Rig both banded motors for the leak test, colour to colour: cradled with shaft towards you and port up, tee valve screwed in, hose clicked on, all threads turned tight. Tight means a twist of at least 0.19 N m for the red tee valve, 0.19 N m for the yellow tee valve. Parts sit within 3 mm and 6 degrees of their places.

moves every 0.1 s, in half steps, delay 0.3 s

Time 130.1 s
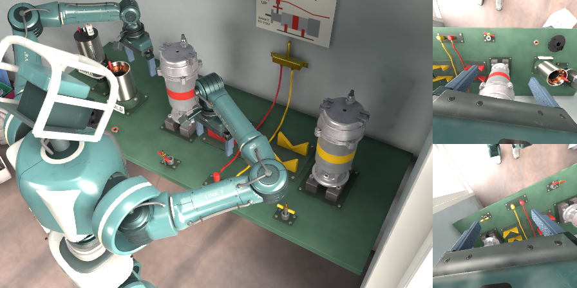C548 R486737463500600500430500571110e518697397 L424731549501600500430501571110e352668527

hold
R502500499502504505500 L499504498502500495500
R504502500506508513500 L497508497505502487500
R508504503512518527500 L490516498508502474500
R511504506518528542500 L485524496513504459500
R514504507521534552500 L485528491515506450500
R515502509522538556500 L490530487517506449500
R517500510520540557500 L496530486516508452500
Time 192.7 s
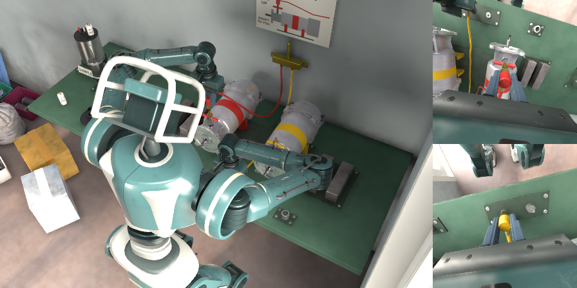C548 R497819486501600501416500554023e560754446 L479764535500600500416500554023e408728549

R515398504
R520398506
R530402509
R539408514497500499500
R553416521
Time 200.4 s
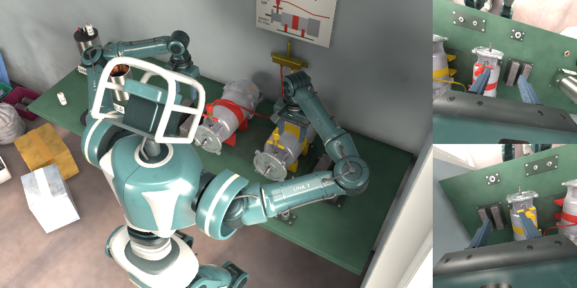C548 R546753482500600500416500554059e571718414 L459754536500600500416500554060e388720546

hold
hold
hold
hold
hold
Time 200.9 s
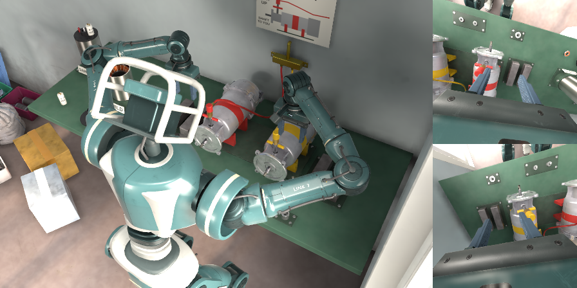C548 R546753482500600500416500554059e571718414 L459754536500600500416500554060e388720546

done
